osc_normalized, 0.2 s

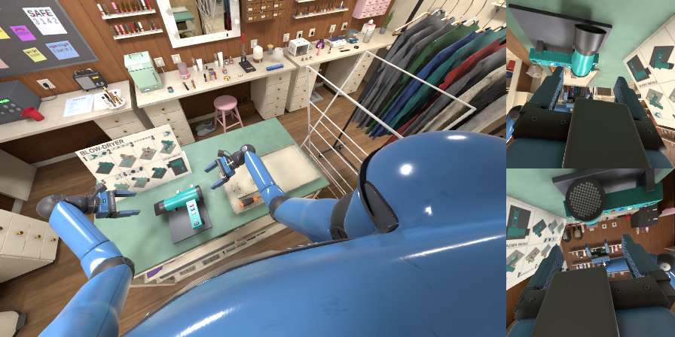R 560 -17 152, 1 90 -44, -100 0 0, 94. L 563 315 176, 8 -67 -74, 100 5 7, 81. Base. Camera 94 -30 860, 50 -23 -83, -42 -91 0

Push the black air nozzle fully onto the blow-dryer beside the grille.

[0.000, 0.000, 0.000, 0.000, 0.000, 0.000, -1.00, 0.000, 0.000, 0.000, 0.000, 0.000, 0.000, -0.73, 0.000, 0.000, 0.000]
